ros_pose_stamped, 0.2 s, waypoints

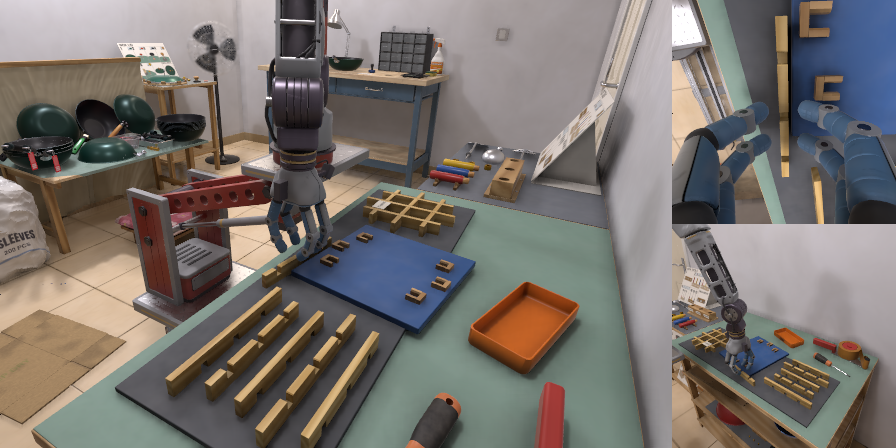R 516 -347 54, 0 0 -100, 99 -12 0, 27, tips 18 -22 147, 18 22 147, -18 22 147, -18 -21 147. Base. Camera 878 -882 406, -43 80 -43, 87 49 4
pose: {position: {x: 0.5156, y: -0.3474, z: 0.0539}, orientation: {x: -0.749, y: -0.663, z: 0.000, w: 0.000}}
gripper: {position: 0.0273}
thumb: {thumb_x: 0.0181, thumb_y: -0.0217, thumb_z: 0.1465}
index: {index_x: 0.0184, index_y: 0.0216, index_z: 0.1467}
middle: {middle_x: -0.0184, middle_y: 0.0216, middle_z: 0.1467}
ring: {ring_x: -0.0184, ring_y: -0.0215, ring_z: 0.1467}
base: {forward: 0.0000, left: 0.0000, turn_left: 0.000}

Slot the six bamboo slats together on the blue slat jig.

pose: {position: {x: 0.5156, y: -0.3474, z: 0.0499}, orientation: {x: -0.749, y: -0.663, z: 0.000, w: -0.001}}
thumb: {thumb_x: 0.0181, thumb_y: -0.0216, thumb_z: 0.1472}
index: {index_x: 0.0184, index_y: 0.0219, index_z: 0.1471}
middle: {middle_x: -0.0184, middle_y: 0.0219, middle_z: 0.1471}
ring: {ring_x: -0.0184, ring_y: -0.0218, ring_z: 0.1468}
